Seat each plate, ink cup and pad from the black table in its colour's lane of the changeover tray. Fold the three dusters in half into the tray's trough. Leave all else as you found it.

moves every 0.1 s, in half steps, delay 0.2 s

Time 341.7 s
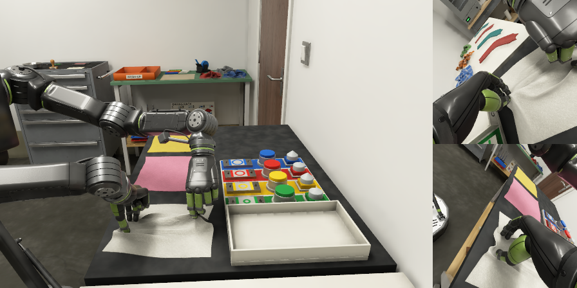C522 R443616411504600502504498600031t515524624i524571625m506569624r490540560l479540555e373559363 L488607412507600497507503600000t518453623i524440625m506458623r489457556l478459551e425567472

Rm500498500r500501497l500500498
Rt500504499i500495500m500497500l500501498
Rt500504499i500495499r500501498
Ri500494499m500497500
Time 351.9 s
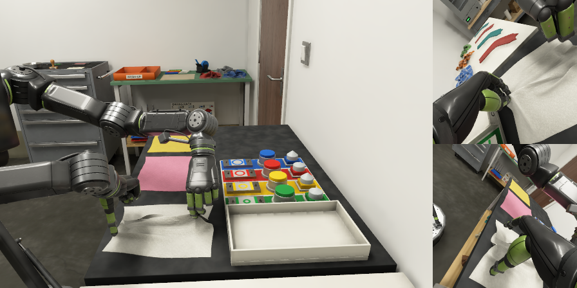C522 R439608408504599515501485599096t515488623i524602626m506606626r490540565l478539559e369559354 L488608412507600497507503600000t518453623i524440625m506458623r489457556l478459551e424567472

R493518497
R494514499
R496512498
hold
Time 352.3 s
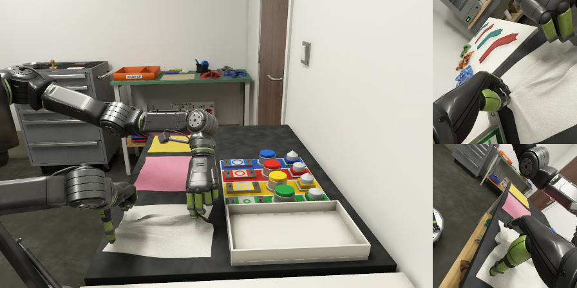C522 R438611407503598520499480598096t515488623i524602626m506606625r490540566l479539560e368562353 L488608412507600497507503600000t518453623i524440625m506458623r489457556l478459551e425567472

hold
hold
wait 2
R498496501
hold
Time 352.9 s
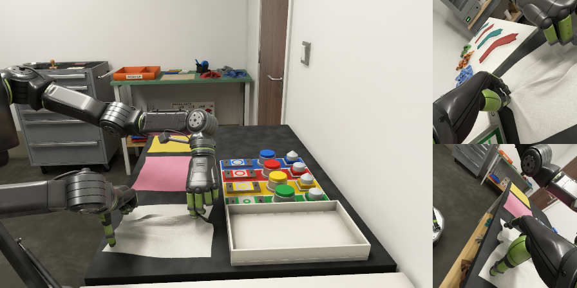C522 R438612407503598520500480598096t515488623i524602626m506606625r490540566l479539560e368563353 L488608412507600497507503600000t518453623i524440625m506458623r489457556l478459551e425567472

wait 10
R497500500
R497502500
R496502501
R496502501
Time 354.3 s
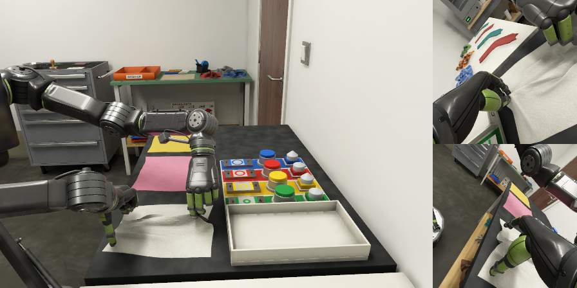C522 R438613407503598520500480598096t515488623i524602626m506606625r490540566l479539560e369563354 L488608412507600497507503600000t518453623i524440625m506458623r489457556l478459551e425567472

hold
R497500500
hold
hold
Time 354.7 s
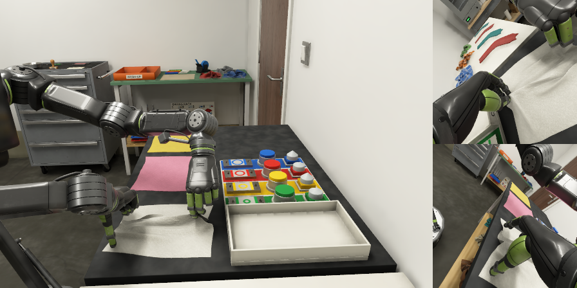C522 R438613407503598520500480598096t515488623i524602626m506606625r490540566l479539560e369563354 L488608412507600497507503600000t518453623i524440625m506458623r489457556l478459551e425567472

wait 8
R497498495
R496500491
R496502488
R495502486
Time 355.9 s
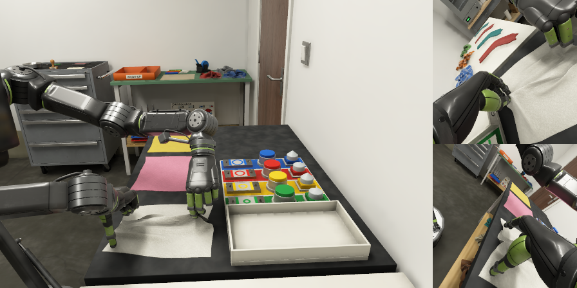C522 R438614406503598520500480598096t515488623i524602626m506606625r490540566l479539560e368563354 L488608412507600497507503600000t518453623i524440625m506458623r489457556l478459551e425567472

R495502486
R495504486t501497499
R496504483
R494504482t501495499
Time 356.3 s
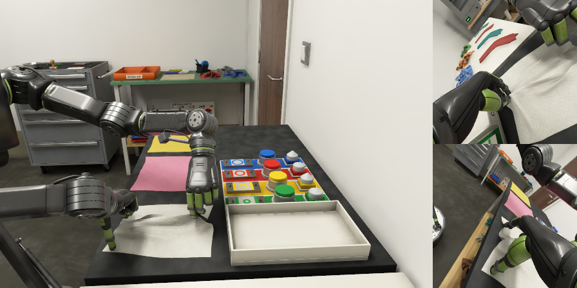C522 R438614404504598520499480598096t514490624i524602626m506606625r490540566l479539560e368563353 L488608412507600497507503600000t518453623i524440625m506458623r489457556l478459551e424567472

R494504482
R494504482t502492497
R494504482
R496504483t502492497
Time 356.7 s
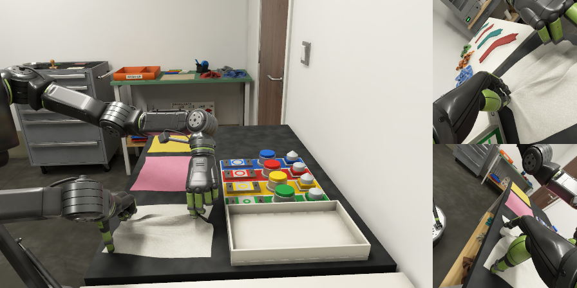C522 R438614402504598519499481598096t514491624i524602626m506606625r490540566l479539560e368563352 L488608412507600497507503600000t518453623i524440625m506458623r489457556l478459551e424567472

R496504483
R496504483
R495504486
hold
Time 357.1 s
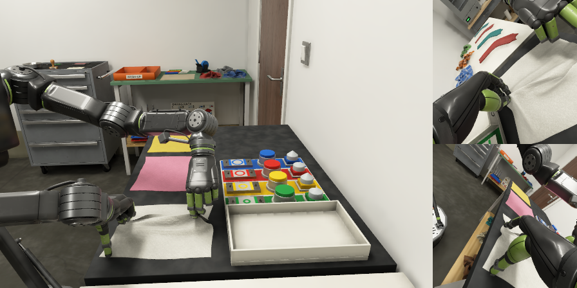C522 R438614399504598520499480598096t515489623i524602626m506606625r490540566l479539560e367563351 L488607412507600497507503600000t518453623i524440625m506458623r489457556l478459551e425567472

Rt501494498
hold
hold
hold
Rt500494498
